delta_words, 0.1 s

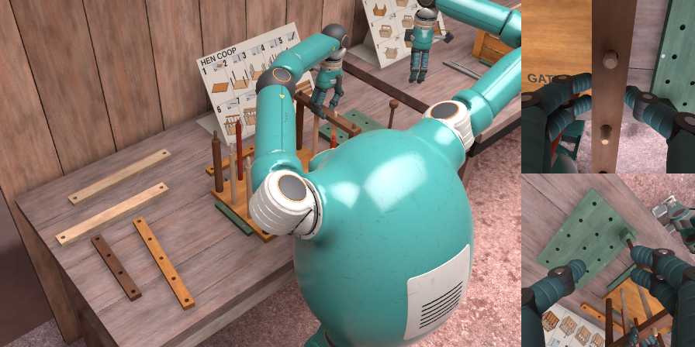R 434 854 1423, -1 100 0, -9 0 -100, 41, tips 0 -30 145, 12 28 147, -12 29 146. L 182 952 1380, -3 100 0, 77 2 64, 24, tips 0 21 145, 12 -20 146, -12 -20 146. Base. Camera 1179, -1 65 76, 100 1 0

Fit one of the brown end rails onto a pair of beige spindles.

R right 0 open 1t500500500i500501500m500501500 L tipaway 0 close 12t500501500 B500500500
